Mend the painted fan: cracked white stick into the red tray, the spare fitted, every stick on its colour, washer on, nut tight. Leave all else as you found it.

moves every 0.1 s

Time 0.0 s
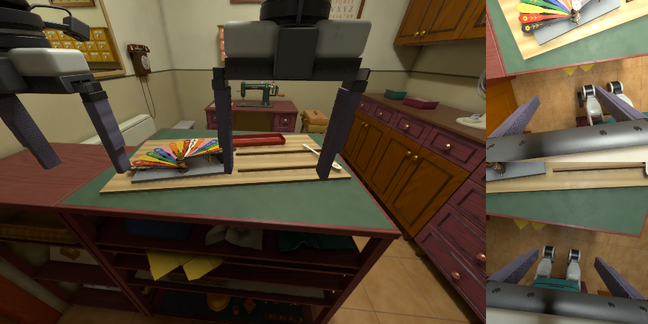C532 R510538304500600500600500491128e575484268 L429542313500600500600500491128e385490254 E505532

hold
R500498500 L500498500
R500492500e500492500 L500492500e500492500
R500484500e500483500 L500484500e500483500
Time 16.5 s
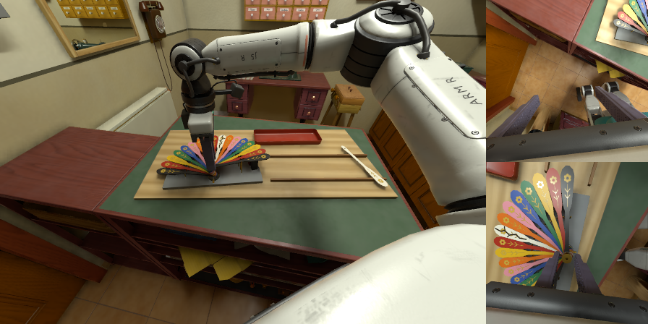C544 R475588340501600500502500400034e547513324 L396538270500600500591500540128e387485197 E476544

R500500501500554500500
R500500500500554500500e499490496
R500500500501554500500
R500499499501554500500
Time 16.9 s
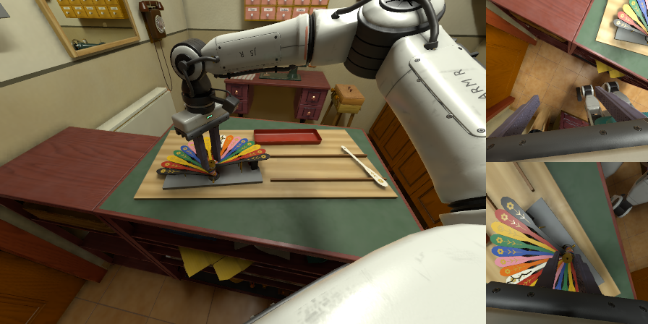C544 R475588340500600500428500431034e547509322 L396538270500600500591500540128e387486197 E476544

R500500500500554500500
R500500500500554500500
R500500500500554500500e497489494
R500500500500554500500
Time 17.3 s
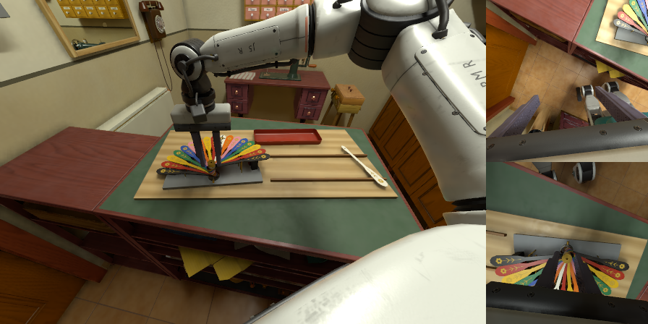C544 R475588340500600500400500506034e546505320 L396538270500600500591500540128e387485197 E476544

R500500500500554500500
R500500500500554500500
R500500500500554500500
R500500500500554500500e493487491
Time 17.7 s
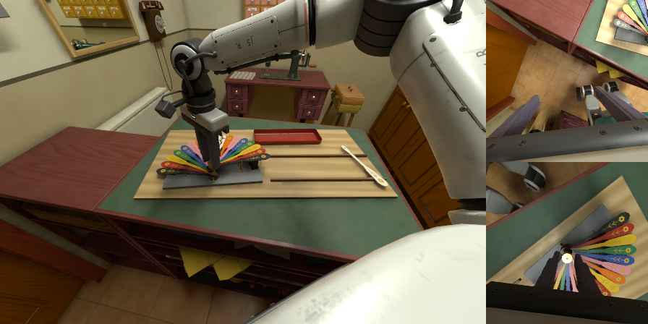C544 R475588340500600500437500578034e544500318 L396538270500600500591500540128e387485197 E476544

R500500500500554500500
R500499500500554500500
R500500500500550500500
R500500500500531500500e493490492
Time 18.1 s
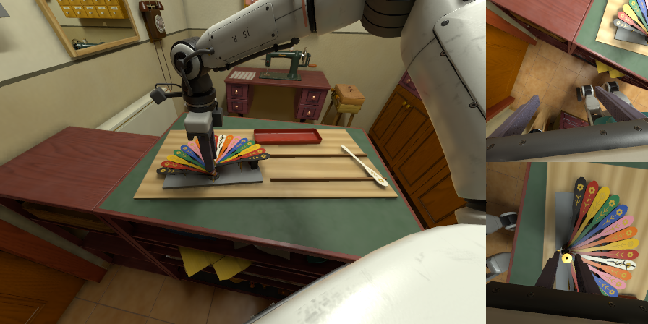C544 R475587340500600500512500599034e541495314 L396538270500600500591500540128e388485197 E476544

hold
R500499500500501500500
R500500500500500500478
hold
hold
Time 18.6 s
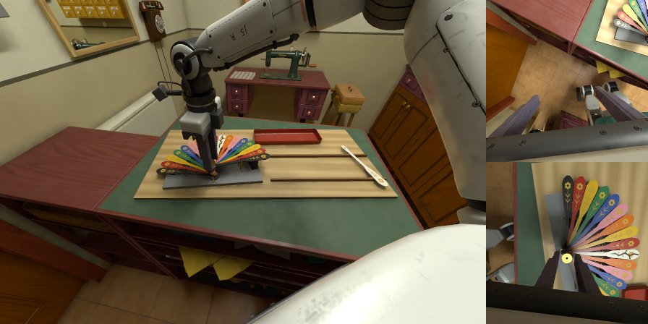C544 R475587340500600500522500598034e540493312 L396538270500600500591500540128e388485197 E476544

hold
hold
hold
hold
hold
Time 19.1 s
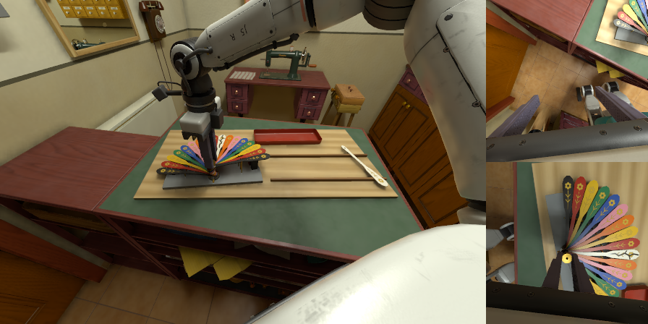C544 R475587340500600500522500598021e540493312 L396538270500600500591500540128e388485197 E476544

R500501500500477500500
R500501500500454500500
R500501500500446500500
R500501500500446500500
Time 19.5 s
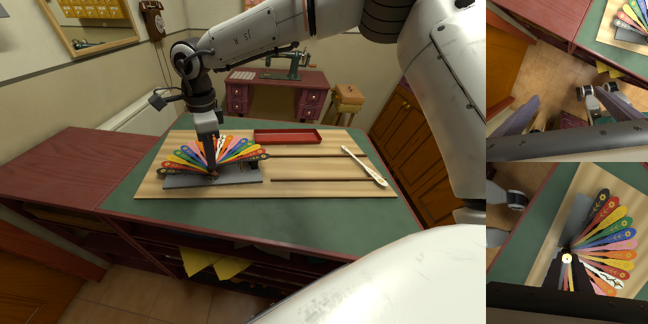C544 R475587340500600500458500591021e542497315 L396538270500600500591500540128e387485197 E476544

R500501500500446500500
R500501500500445500500
R500501500500445500500
R500501500500446500500
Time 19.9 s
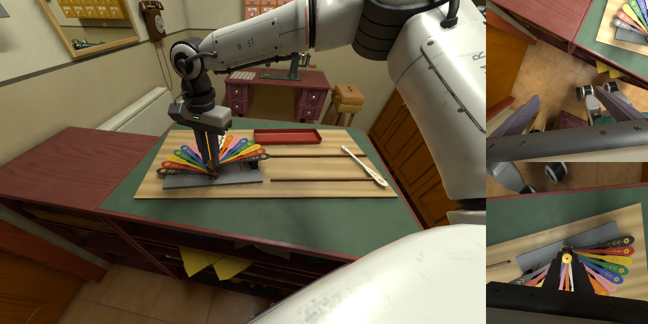C544 R475587340500600500405500531021e545502319 L396538270500600500591500540128e387485197 E476544

R500501500500446500500e503508505
R500501500500445500500
R500501500500445500500
R500501500500446500500
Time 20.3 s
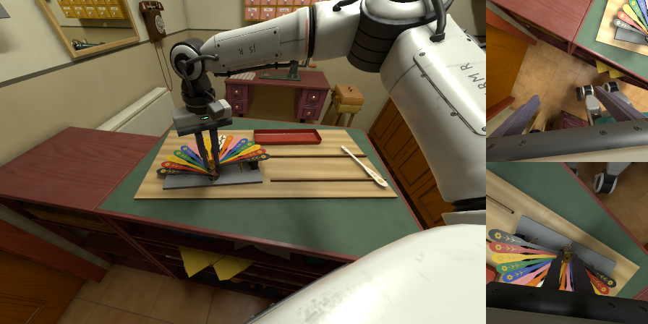C544 R475588340500600500413500450021e546507321 L396538270500600500591500540128e387486197 E476544

R500501500500446500500
R500501500500446500500
R500501500500446500500e502508503
R500501500500446500500
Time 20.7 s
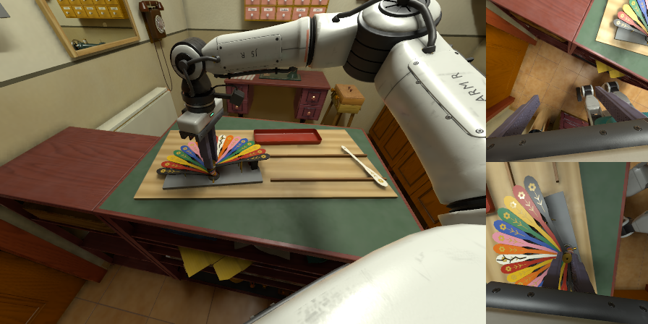C544 R475587340500600500477500403021e547511323 L396538270500600500591500540128e387485197 E476544

R500501500500446500500
R500501500500446500500
R500501500500446500500e501506502
R500501500500446500500
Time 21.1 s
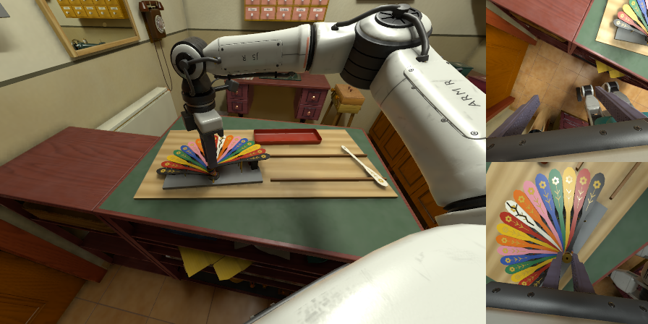C544 R475587340500600500556500417021e548514324 L396538270500600500591500540128e387485197 E476544

R500501500500446500500
R500501500500446500500
R500501500500446500500
R500501500500446500500e500504501
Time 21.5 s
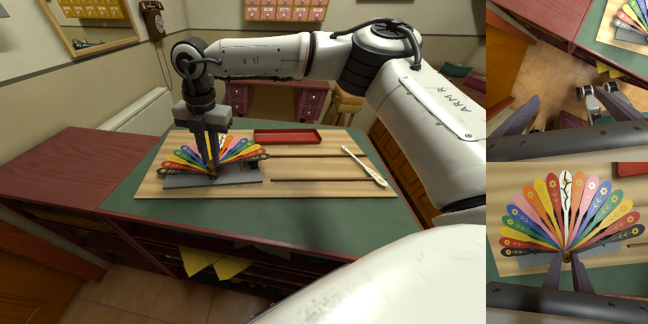C544 R475587340500600500599500485021e549517325 L396538270500600500591500540128e388485197 E476544

R500501500500446500500
R500501500500446500500
R500501500500446500500
R500501500500446500500
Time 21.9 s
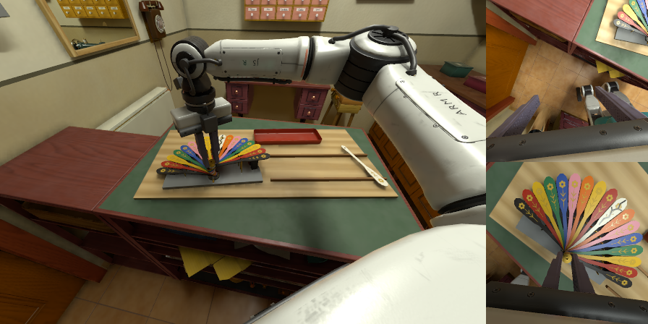C544 R475587340500600500584500554021e549520326 L396538270500600500591500540128e388485197 E476544

R500501500500446500500e500503501
R500501500500449500513
R500501500500468500500
hold
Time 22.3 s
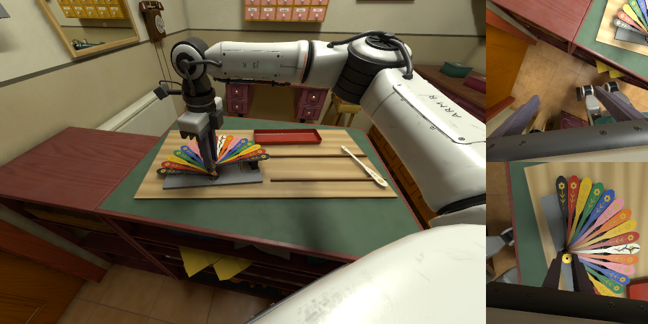C544 R475588340500600500530500595031e549521326 L396538270500600500591500540128e387485197 E476544

hold
hold
hold
R500499500500523500500
R500499500500546500500
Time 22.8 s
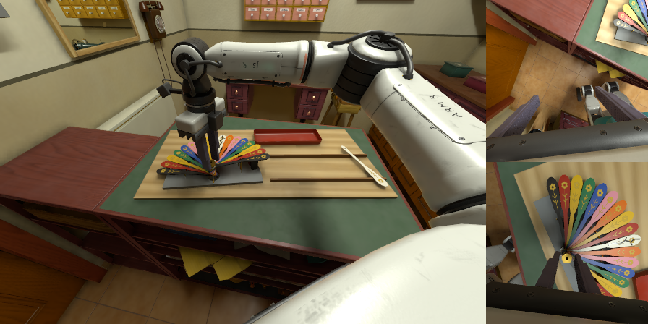C544 R475588340500600500552500585034e549521326 L396538270500600500591500540128e387485197 E476544

R500500500500553500500
R500500500500554500500e500492498
R500500500500554500500
R500499500500554500500
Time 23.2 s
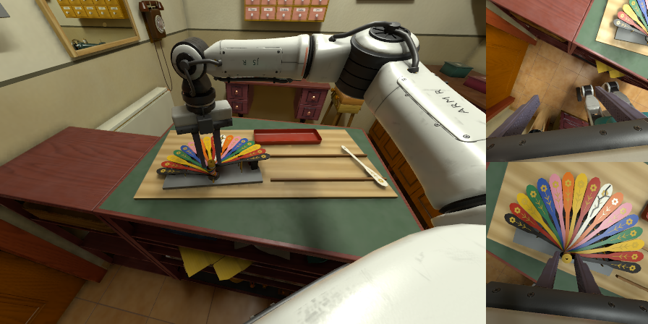C544 R475588340500600500598500520034e549519325 L396538270500600500591500540128e387485197 E476544

R500500500500554500500
R500500500500554500500
R500500499500554500500e499493498
R500500500500554500500
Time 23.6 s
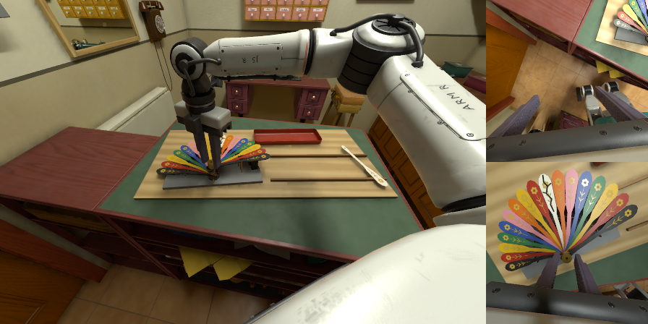C544 R475587340500600500581500442034e548516325 L396538270500600500591500540128e387485197 E476544

R500500500500554500500
R500500500500554500500e499492497
R500500500500554500500
R500499500500554500500
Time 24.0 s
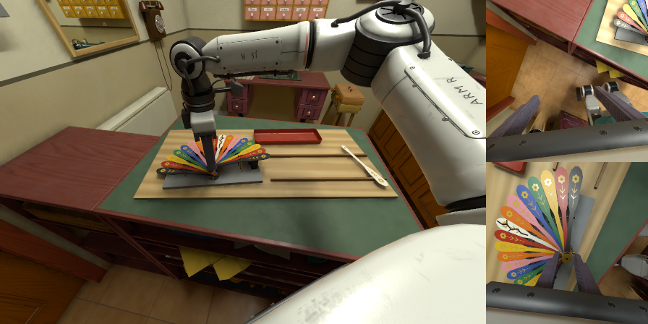C544 R475587340501600500512500401034e548513324 L396538270500600500591500540128e388485197 E476544

R500500500500554500500
R500500500500554500500e499489496
R500500500500554500500
R500500500501554500500
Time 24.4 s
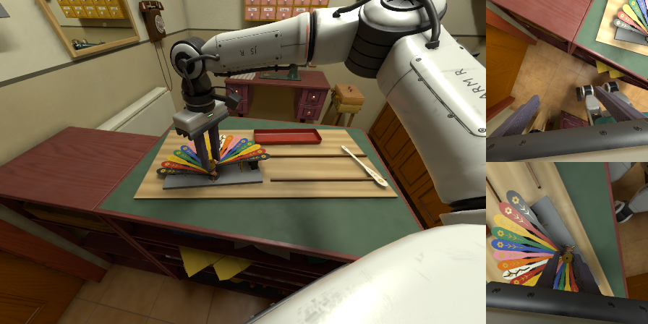C544 R475587340500600500435500424034e547509322 L396538270500600500591500540128e388485197 E476544

R500501500500554500500
R499500500500554500500
R500499500500554500500
R500500500500554500500e497488494
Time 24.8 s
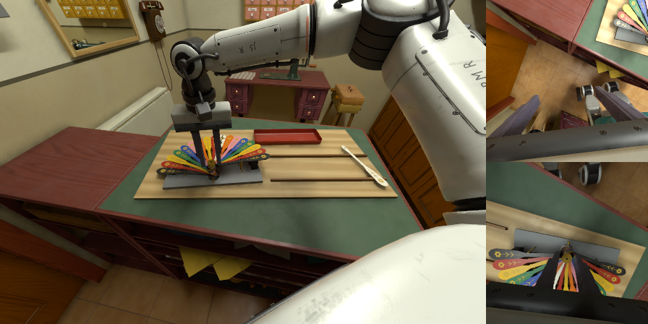C544 R475587340500600500400500496034e546506321 L396538270500600500591500540128e388485197 E476544

R500500500500554500500
R500500500500554500500
R500500500500554500500
R500500500500554500500
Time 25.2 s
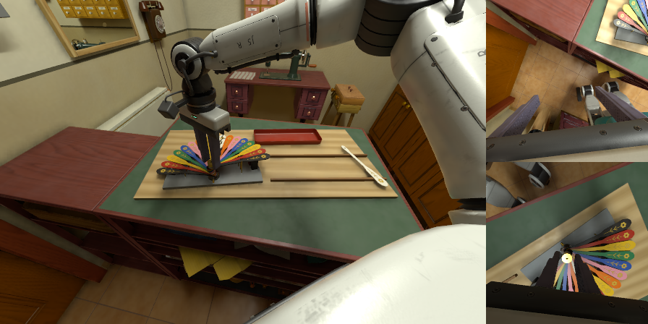C544 R475587340499600500429500571034e544501318 L396538270500600500591500540128e387485197 E476544

R500500500500554500500
R500499500500554499500
R500500500500554499500e491487490
R500500500500550500500
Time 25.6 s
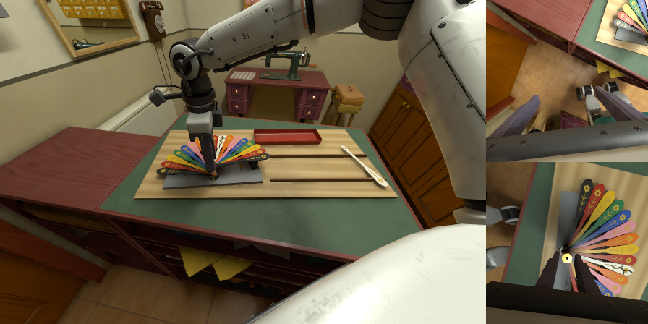C544 R475588340500600500504500600034e541496314 L396538270500600500591500540128e388485197 E476544

R500500500500531500500e494490492
hold
R500500500500501500500
R500500500500500500479
hold
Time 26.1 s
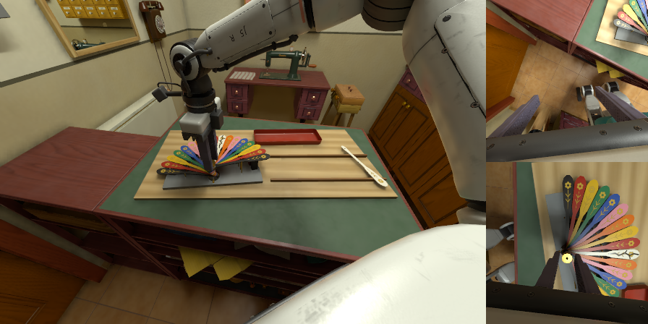C544 R475588340500600500522500598034e540493312 L396538270500600500591500540128e387486197 E476544

hold
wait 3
R500500500500500500491
hold
hold
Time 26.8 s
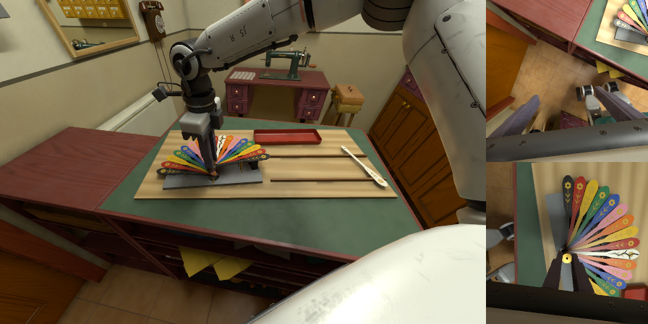C544 R475588340500600500522500598020e540493312 L396538270500600500591500540128e387486197 E476544

R500500500500477500500
R500500500500454500500
R500500500500446500500
R500500500500446500500
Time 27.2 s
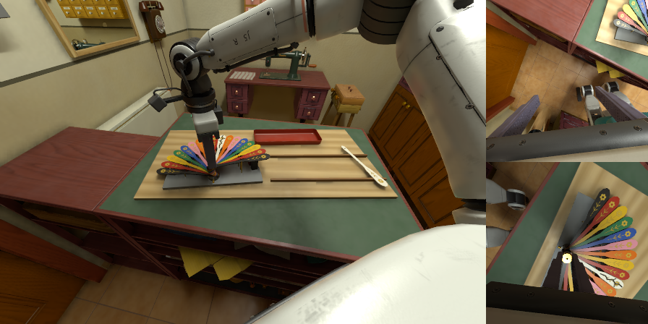C544 R475588340500600500458500591020e542497315 L396538270500600500591500540128e387486197 E476544

R500500500500446500500
R500500500500446500500
R500500500500446500500
R500500500500446500500
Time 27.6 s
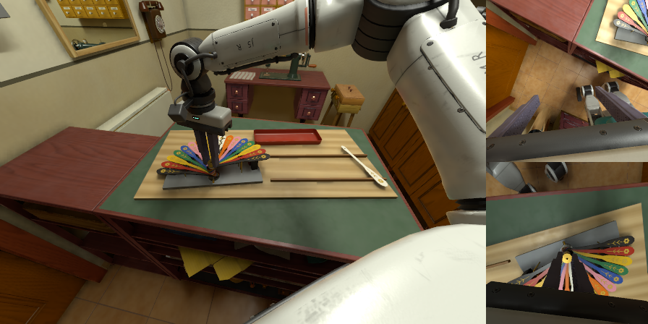C544 R475588340500600500405500530020e545502319 L396538270500600500591500540128e387486197 E476544

R500500500499446500500e504509504
R500500500499446500500
R500500500500446500500
R500500500500446500500
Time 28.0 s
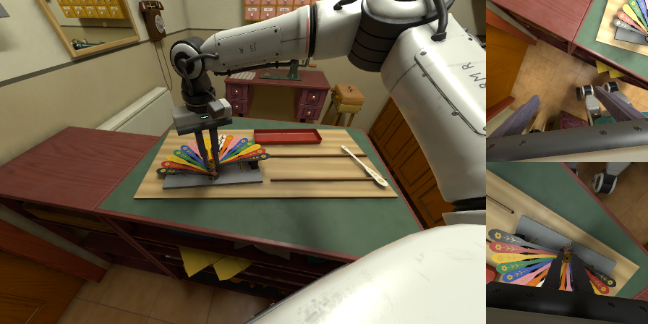C544 R475587340500600500413500450020e546506321 L396538270500600500591500540128e388485197 E476544

R500500500500446500500
R500500500500446500500
R500500500500446500500e501506503
R500500500500446500500
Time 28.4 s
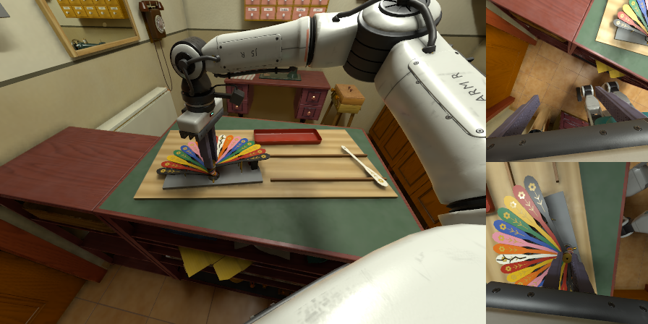C544 R475587340500600500478500403020e547511323 L396538270500600500591500540128e388486197 E476544

R500500500500446500500
R500500500500446500500
R500500500500446500500
R500500500500446500500e501504501
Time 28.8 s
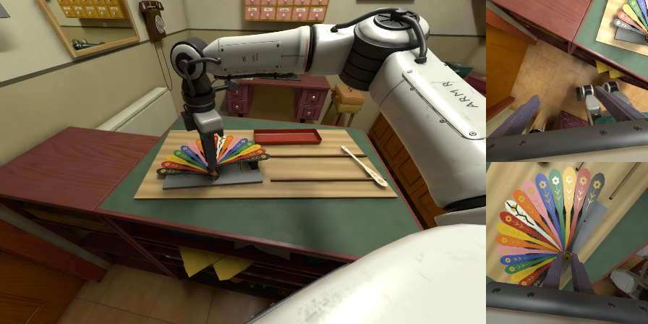C544 R475587340500600500556500417020e548515324 L396538270500600500591500540128e387485197 E476544

R500500500500446500500
R500500500500446500500
R500500500500446500500
R500500500500446500500
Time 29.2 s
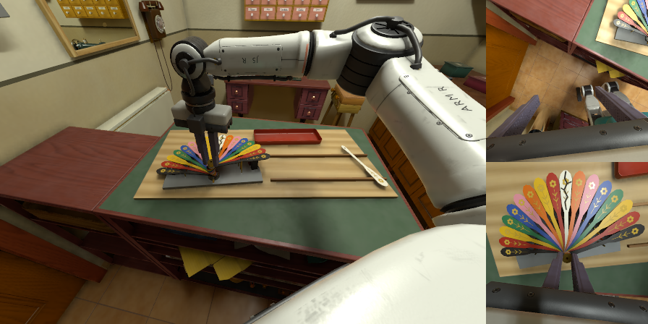C544 R475587340500600500597500475020e548517325 L396538270500600500591500540128e387485197 E476544

R500500500500446500500
R500500500500446500500e500503501
R500500500500446500500
R500500500500446500500
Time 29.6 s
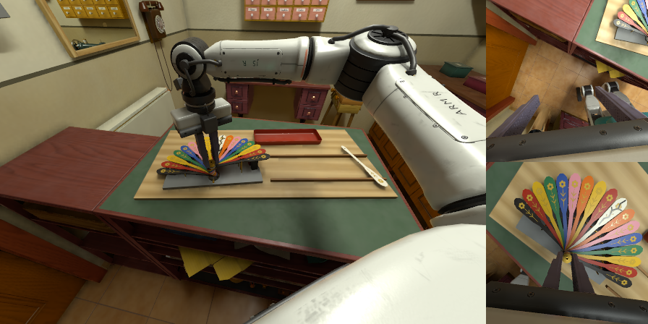C544 R475587340500600500578500563020e549520326 L396538270500600500591500540128e387485197 E476544

R500500500500446500500
R500500500500450500500
R500499500500469500500
R500498500500489500500
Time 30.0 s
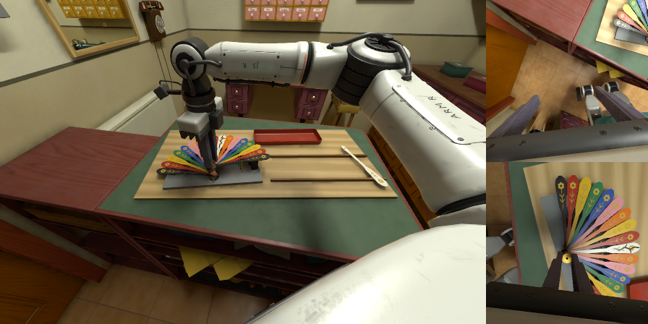C544 R475587340500600500530500595020e549522326 L396538270500600500591500540128e387485197 E476544

hold
hold
R500499500
R500500500500500500514
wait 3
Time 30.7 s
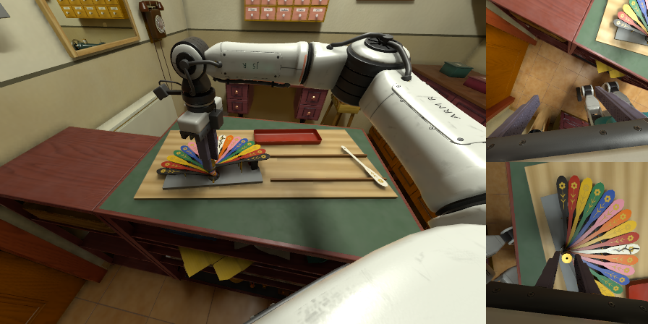C544 R475587340500600500530500595034e549522326 L396538270500600500591500540128e387485197 E476544

hold
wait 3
R500500500500523500500e500496499
R500500500500546500500
R500500500500553500500
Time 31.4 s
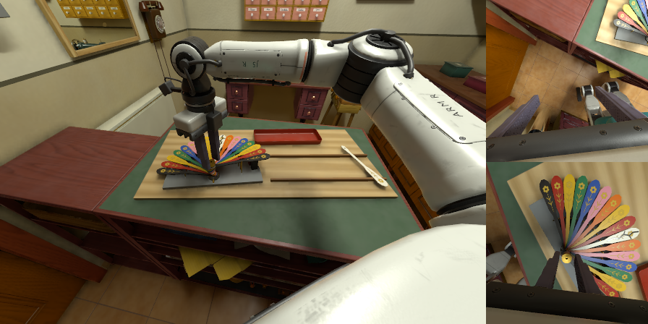C544 R475587340500600500560500580034e549521326 L396538270500600500591500540128e387485197 E476544

R500500500500554500500
R500500500500554500500e500492498
R500500500500554500500
R500500499500554500500
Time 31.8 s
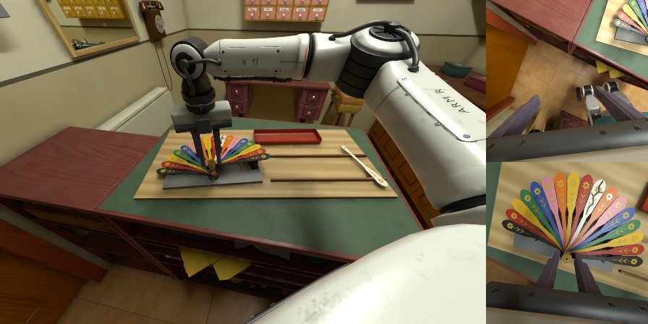C544 R475587340500600500599500510034e548518325 L396538270500600500591500540128e387485197 E476544

R500500500500554500500
R500500500500554500500
R500500500500554500500e500491497
R500500500500554500500
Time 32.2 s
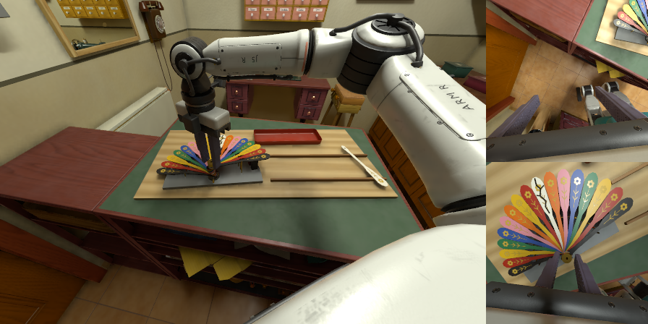C544 R475587340500600500575500434034e548515324 L396538270500600500591500540128e387485197 E476544

R500500500500554500500
R500500500500554500500
R500500500500554500500
R500500500501554500500e499489496
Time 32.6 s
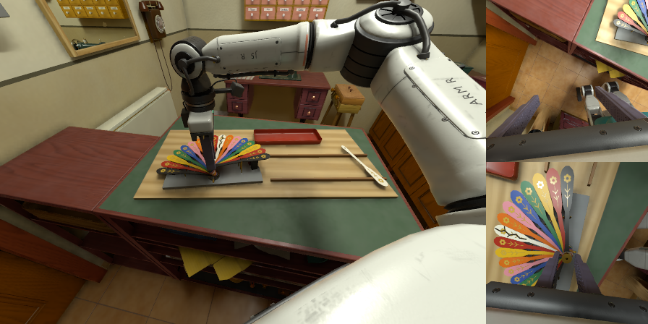C544 R475587340501600499502499400034e547513324 L396538270500600500591500540128e388485197 E476544

R500499500501554500500
R500499500500554500500
R500500500500554501500
R500501500500554500500
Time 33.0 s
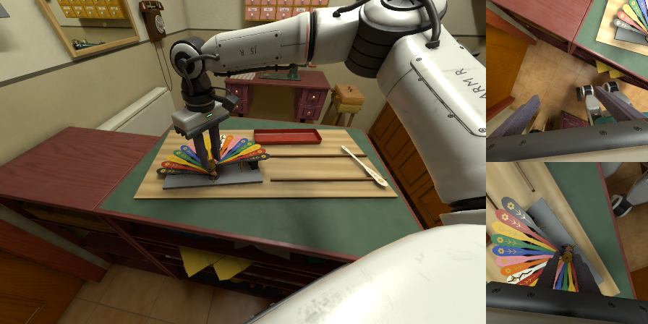C544 R475587340500600500428500431034e547509322 L396538270500600500591500540128e388485197 E476544

R500500500500554500500e496489495
R500500500500554500500
R500500500500554500500
R500500500500554500500
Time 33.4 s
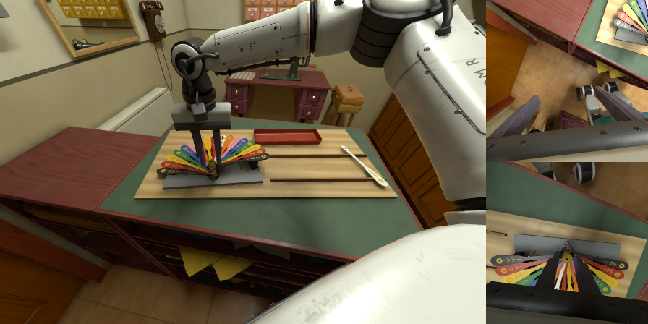C544 R475587340500600500400500506034e546504320 L396538270500600500591500540128e387485197 E476544

R500499500500554500500
R500500499500554500500e494488493
R500500500500554500500
R500500500500554500500
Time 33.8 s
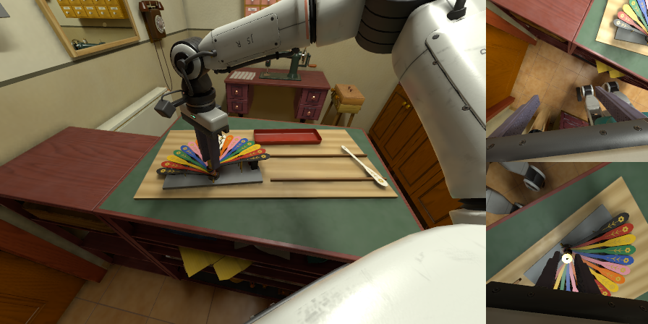C544 R475587340500600500437500578034e544499317 L396538270500600500591500540128e387485197 E476544

R500500500500554500500
R500500500500554500500
R500500500500550500500e490487489
R500500500500531500500
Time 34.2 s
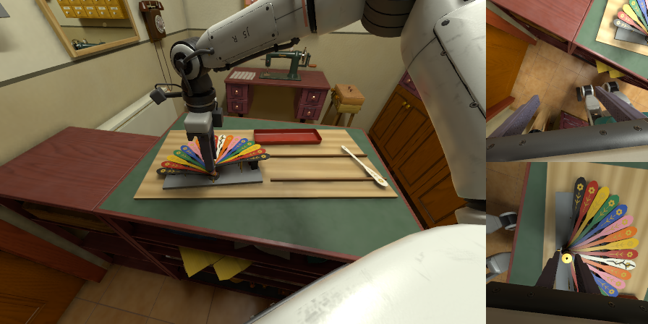C544 R475587340500600500512500599034e540494313 L396538270500600500591500540128e387485197 E476544

hold
hold
R500500500500500500479
hold
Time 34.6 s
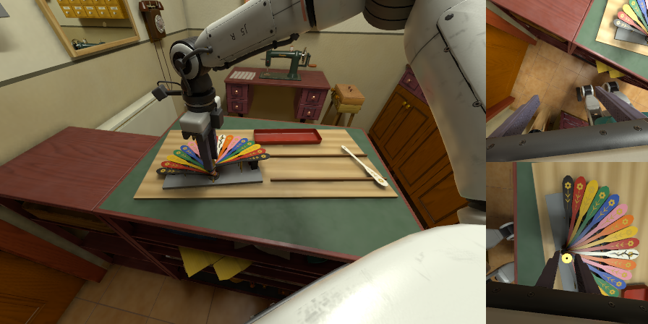C544 R475587340500600500522500598034e540493312 L396538270500600500591500540128e388485197 E476544

hold
hold
hold
hold
R500500500500477500492
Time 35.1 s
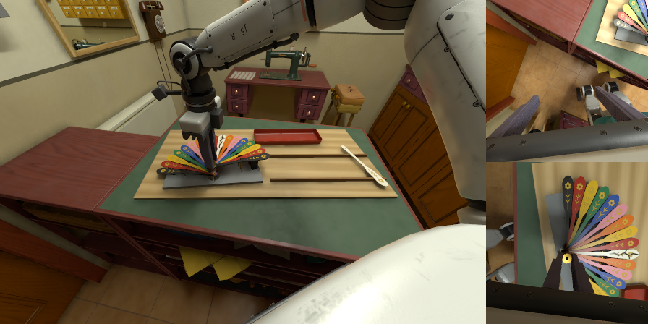C544 R475587340500600500522500598019e540493312 L396538270500600500591500540128e388485197 E476544

R500500500500454500500
R500500500499446500500
R500500500500446500500
R500500500500446500500
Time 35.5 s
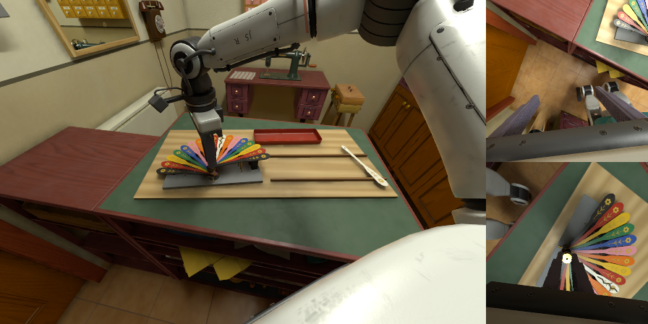C544 R475587340500600500449500586019e543498316 L396538270500600500591500540128e388485197 E476544

R500500500500446500500
R500500500500446500500
R500500500500446500500e502508505
R500500500500446500500
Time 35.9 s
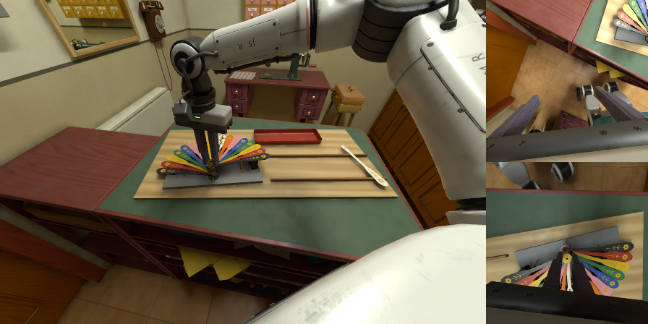C544 R475587340500600500402500520019e545503319 L396538270500600500591500540128e387485197 E476544

R500500500500446500500
R500500500500446500500
R500500500500446500500
R500500500500446500500
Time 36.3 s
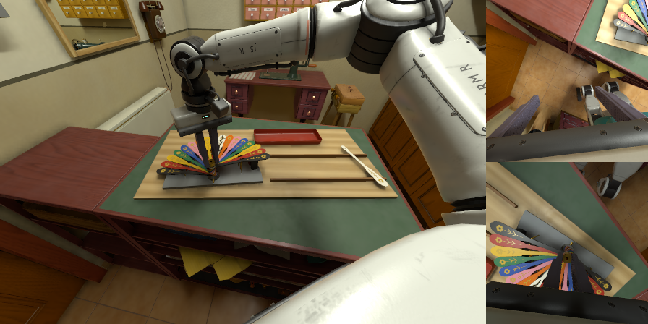C544 R475587340500600500419500442019e547508322 L396538270500600500591500540128e387485197 E476544

R500500500500446500500e502507503
R500500500500446500500
R500500500500446500500
R500500500500446500500
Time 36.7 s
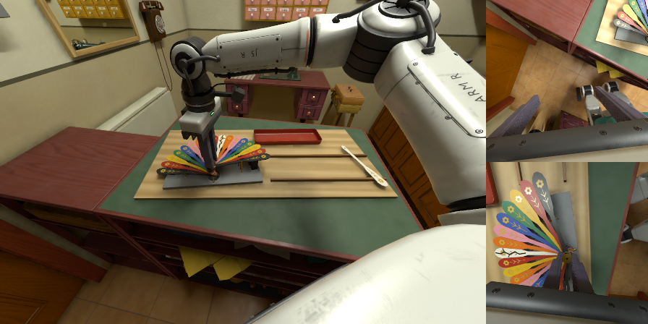C544 R475587340500600500488500401019e548512323 L396538270500600500591500540128e387485197 E476544

R500500500500446500500
R500500500500446500500e501505502
R500500500500447500500
R500500500500446500500
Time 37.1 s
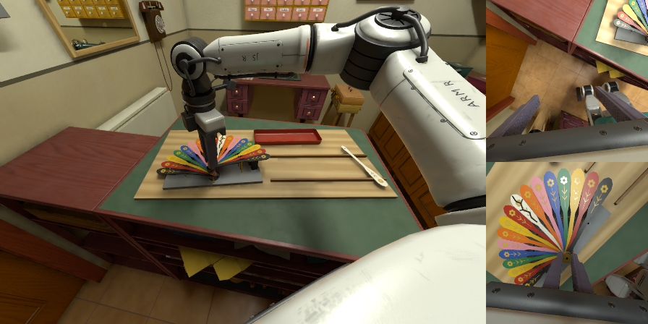C544 R475587340500600500564500423019e548515324 L396538270500600500591500540128e387486197 E476544

R500500500500446500500
R500500499500446500500
R500500499500446499500e498505501
R500500500500446499500
